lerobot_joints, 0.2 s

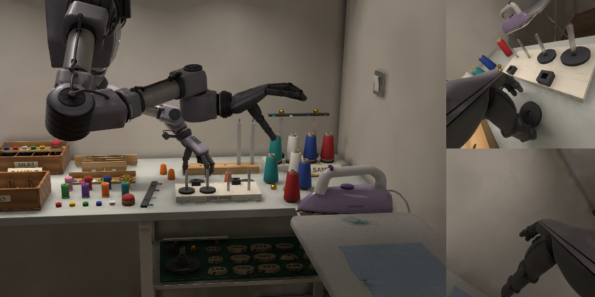R joints -15 57 134 154 44 -111, 506 -353 419, 80 -19 -57, 58 4 81, 96, tips 15 -12 123, 26 105 124, 5 106 125, -16 106 122, -40 102 103. L joints -22 31 98 54 -43 -39, 331 387 48, 1 -1 -100, -86 50 -1, 79, tips 15 0 125, 25 -93 125, 5 -94 125, -11 -40 66, -27 -38 59. Torso joints 714. Base. Camera 213 -1674 704, 10 96 -26, 99 -10 1
{"right_j1.pos": -14.8, "right_j2.pos": 57.0, "right_j3.pos": 134.1, "right_j4.pos": 153.5, "right_j5.pos": 44.1, "right_j6.pos": -111.3, "right_grip.pos": 100, "right_thumb_x.pos": 15.0, "right_thumb_y.pos": -12.1, "right_thumb_z.pos": 123.1, "right_index_x.pos": 25.9, "right_index_y.pos": 105.5, "right_index_z.pos": 124.4, "right_middle_x.pos": 5.0, "right_middle_y.pos": 106.4, "right_middle_z.pos": 125.3, "right_ring_x.pos": -16.1, "right_ring_y.pos": 106.2, "right_ring_z.pos": 121.7, "right_little_x.pos": -39.7, "right_little_y.pos": 102.0, "right_little_z.pos": 103.2, "left_j1.pos": -22.1, "left_j2.pos": 31.4, "left_j3.pos": 97.8, "left_j4.pos": 53.7, "left_j5.pos": -42.5, "left_j6.pos": -38.9, "left_grip.pos": 82, "left_thumb_x.pos": 14.9, "left_thumb_y.pos": 0.0, "left_thumb_z.pos": 124.5, "left_index_x.pos": 24.8, "left_index_y.pos": -93.4, "left_index_z.pos": 125.0, "left_middle_x.pos": 5.0, "left_middle_y.pos": -94.0, "left_middle_z.pos": 125.0, "left_ring_x.pos": -11.3, "left_ring_y.pos": -40.1, "left_ring_z.pos": 66.1, "left_little_x.pos": -27.1, "left_little_y.pos": -37.8, "left_little_z.pos": 59.3, "t1.pos": 714.5, "forward.pos": 0.0, "left.pos": 0.0, "turn_left.pos": 0.0}

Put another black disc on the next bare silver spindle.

{"right_j1.pos": -14.9, "right_j2.pos": 57.0, "right_j3.pos": 134.1, "right_j4.pos": 153.5, "right_j5.pos": 44.1, "right_j6.pos": -111.3, "right_grip.pos": 100, "right_thumb_x.pos": 15.0, "right_thumb_y.pos": -12.0, "right_thumb_z.pos": 123.1, "right_index_x.pos": 25.9, "right_index_y.pos": 105.4, "right_index_z.pos": 124.4, "right_middle_x.pos": 5.0, "right_middle_y.pos": 106.3, "right_middle_z.pos": 125.3, "right_ring_x.pos": -16.1, "right_ring_y.pos": 106.2, "right_ring_z.pos": 121.8, "right_little_x.pos": -39.7, "right_little_y.pos": 102.0, "right_little_z.pos": 103.2, "left_j1.pos": -21.3, "left_j2.pos": 30.5, "left_j3.pos": 96.1, "left_j4.pos": 53.8, "left_j5.pos": -42.4, "left_j6.pos": -40.6, "left_grip.pos": 81, "left_thumb_x.pos": 15.1, "left_thumb_y.pos": -0.5, "left_thumb_z.pos": 124.6, "left_index_x.pos": 24.6, "left_index_y.pos": -93.4, "left_index_z.pos": 124.9, "left_middle_x.pos": 5.0, "left_middle_y.pos": -94.2, "left_middle_z.pos": 125.2, "left_ring_x.pos": -11.3, "left_ring_y.pos": -40.1, "left_ring_z.pos": 66.7, "left_little_x.pos": -27.1, "left_little_y.pos": -37.0, "left_little_z.pos": 59.4, "t1.pos": 714.5, "forward.pos": 0.0, "left.pos": 0.0, "turn_left.pos": 0.0}
